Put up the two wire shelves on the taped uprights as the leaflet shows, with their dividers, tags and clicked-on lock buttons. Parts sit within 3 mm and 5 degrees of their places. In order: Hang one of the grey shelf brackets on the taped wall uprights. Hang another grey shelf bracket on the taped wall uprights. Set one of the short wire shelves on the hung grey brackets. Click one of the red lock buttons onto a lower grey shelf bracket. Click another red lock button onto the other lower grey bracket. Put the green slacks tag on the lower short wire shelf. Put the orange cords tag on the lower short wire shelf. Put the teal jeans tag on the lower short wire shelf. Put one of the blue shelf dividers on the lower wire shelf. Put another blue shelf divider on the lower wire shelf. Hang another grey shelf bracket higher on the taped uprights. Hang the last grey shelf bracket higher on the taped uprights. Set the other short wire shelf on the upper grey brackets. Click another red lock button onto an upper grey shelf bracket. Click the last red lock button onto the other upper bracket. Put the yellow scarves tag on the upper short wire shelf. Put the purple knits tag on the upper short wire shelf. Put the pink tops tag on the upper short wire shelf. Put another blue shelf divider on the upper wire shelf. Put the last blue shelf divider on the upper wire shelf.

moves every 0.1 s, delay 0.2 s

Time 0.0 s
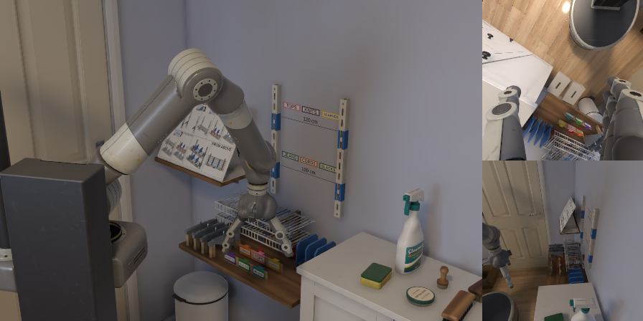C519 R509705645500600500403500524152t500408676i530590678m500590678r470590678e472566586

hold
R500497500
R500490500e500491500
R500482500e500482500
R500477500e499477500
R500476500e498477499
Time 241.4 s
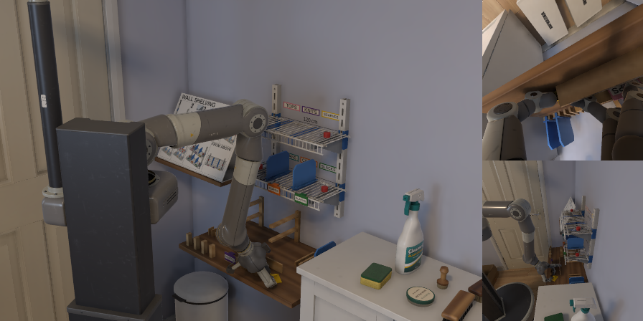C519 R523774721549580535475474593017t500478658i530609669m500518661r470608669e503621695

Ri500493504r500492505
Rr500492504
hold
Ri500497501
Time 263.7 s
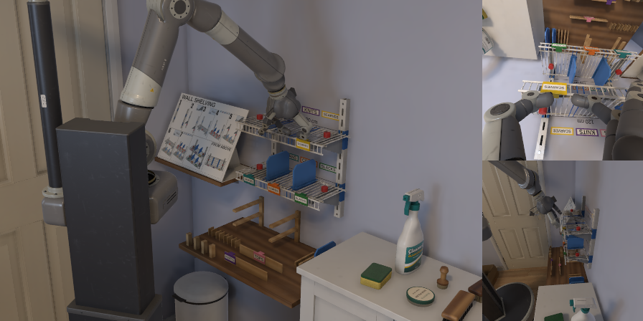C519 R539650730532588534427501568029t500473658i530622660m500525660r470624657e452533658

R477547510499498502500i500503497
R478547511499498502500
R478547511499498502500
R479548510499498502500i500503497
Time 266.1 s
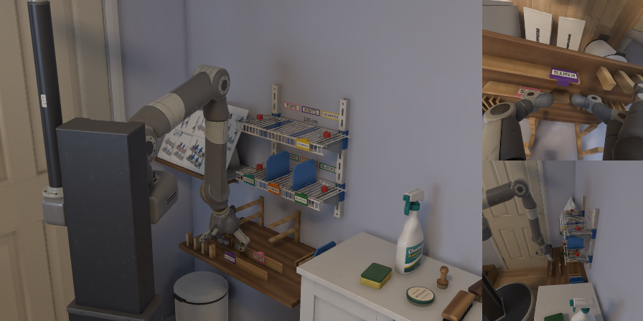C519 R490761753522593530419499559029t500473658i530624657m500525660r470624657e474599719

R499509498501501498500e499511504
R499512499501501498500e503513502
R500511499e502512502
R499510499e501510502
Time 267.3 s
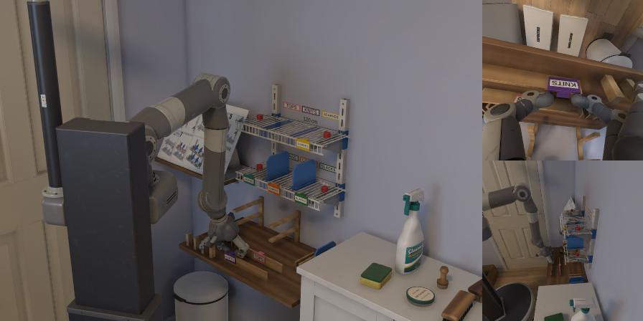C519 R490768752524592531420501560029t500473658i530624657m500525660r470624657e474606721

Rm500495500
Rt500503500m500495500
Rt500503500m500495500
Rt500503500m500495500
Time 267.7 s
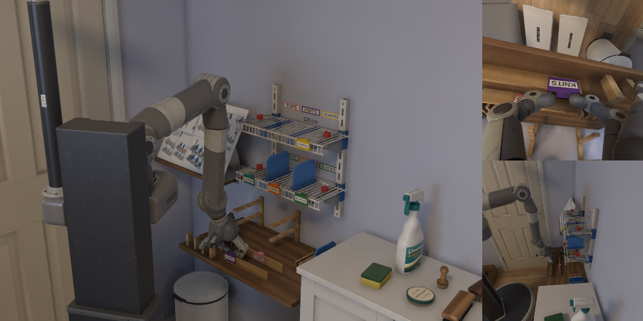C519 R490768752524592531420501560020t500477658i530624657m500520660r470624657e474606721

Rt500500499m500499499
R500500500t500502497i500496503m500494497r500497503
R500493500t500505496i500493506m500490495r500493506
R500484500i500492506r500493506
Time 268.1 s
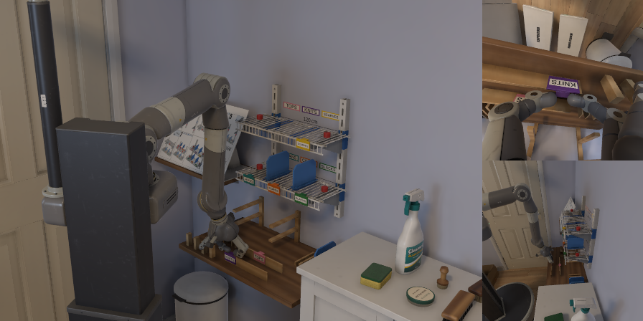C519 R490768752524592531420501560017t500478658i530624657m500518660r470624657e474606721

R500477500t500503498i500492506m500495497r500492506
R500474499t500502499i500492506m500496498r500492506
R503469500i500492505r500492506
R506464500i500492505r500492505
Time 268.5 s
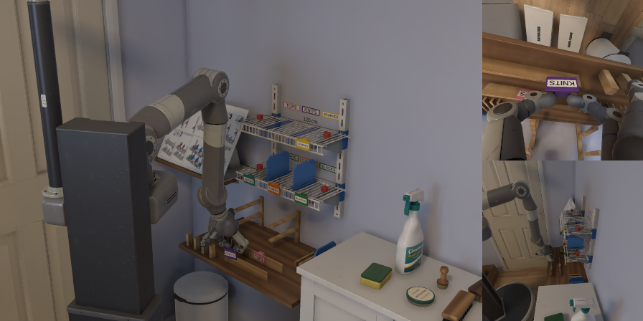C519 R490760752524592531420501560017t500477658i530615664m500517660r470615665e473597720

R509457499501500501500t500505498i500492505m500494497r500494504e503460479
R512452498i500492504m500493497r500495503e504456473
R514449498501500501500t500506497i500492504m500492496r500495503
R513449499501501502500t500507497i500493504m500490496
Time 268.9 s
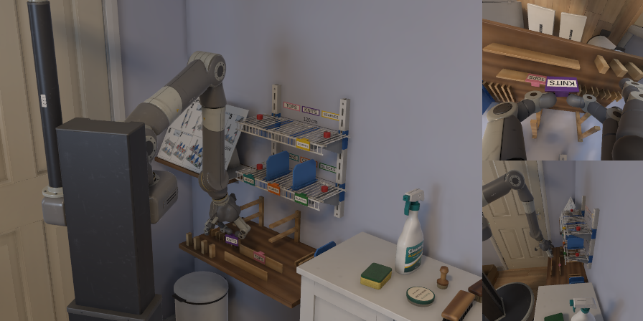C519 R493740751524592532420500560017t500478658i530604671m500517660r470606671e472580712

R512449499m500489495r500496502
R513449498t500508496i500496503
R513449498501501500500m500488494r500497501
R513449498r500497501
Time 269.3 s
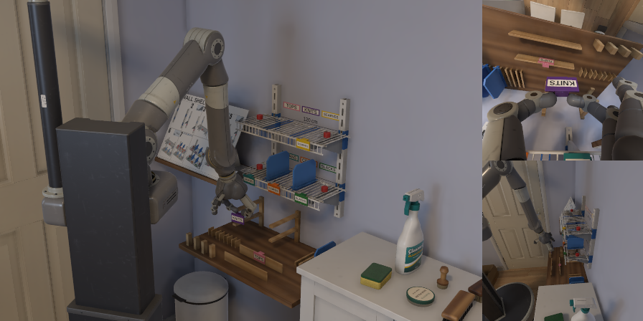C519 R499718751523592533420498560016t500478658i530597675m500517660r470601674e468561699

R513449498501501500500
R513449497501501500500r500496502
R512449498501501500500
R512449498501501500500
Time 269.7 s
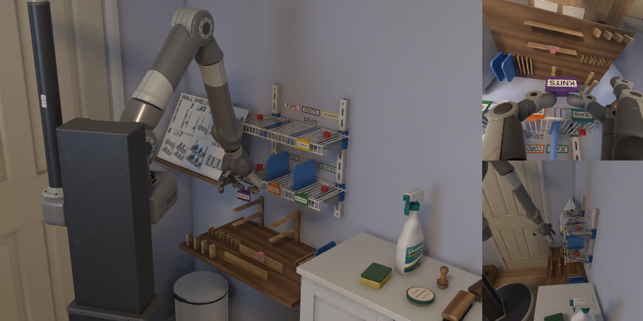C519 R504698750523591534421497561016t500478658i530595677m500517660r470598675e460546685

R512449498501501500500
R512449498501502500500e476481475
R512448498501502499500
R512449499500502499500
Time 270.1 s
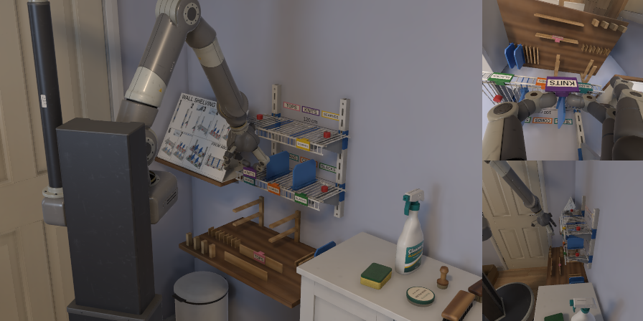C519 R509675748524590536422496563016t500478658i530595677m500517660r470595676e451537672

R515450500500502499500
R518452503500503498500
R524459509499504498500
R526467515499505498500
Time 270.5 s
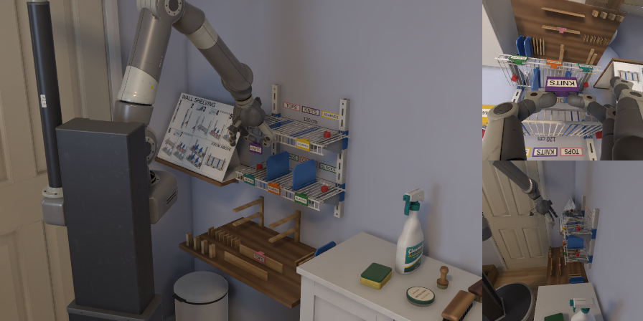C519 R515653748527589536424497565016t500478658i530595677m500517660r470595676e442532664

R525480516499504498500t500507497m500489495r500499500
R521490514499503499500t500505498m500493497
R515500511t500504498i500500499m500494497
R510506509i500501499r500502499
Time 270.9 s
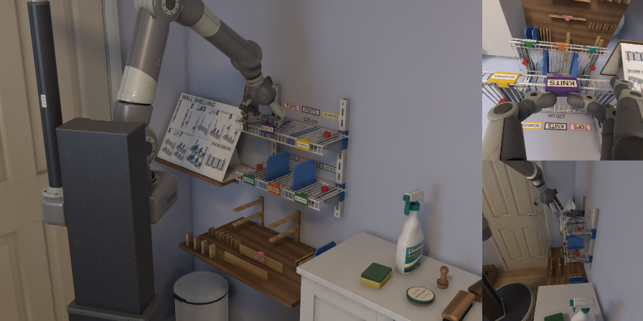C519 R526640753531589533428500569016t500478658i530595677m500517660r470594677e444533668

R505506505i500502499r500503499
Ri500502499
hold
hold
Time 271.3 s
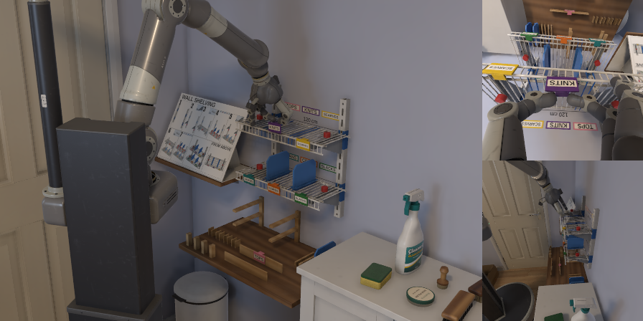C519 R530642756531589532429500570016t500478658i530597676m500517660r470597676e447535671

R501502501502500500500
R502504500503499501500
R501505499
R501506499502499502500
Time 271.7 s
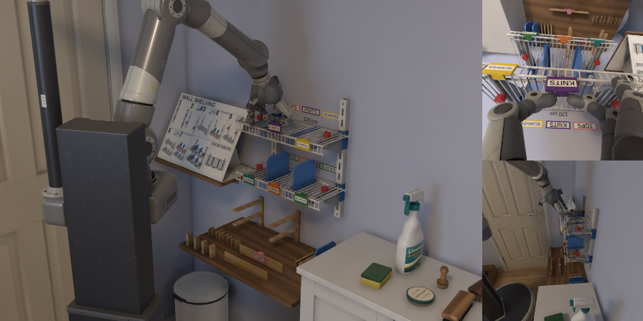C519 R530642757531589534429499570016t500478658i530597675m500517660r470597675e447535670

R500507501
R501508500
R500508500
R499509501
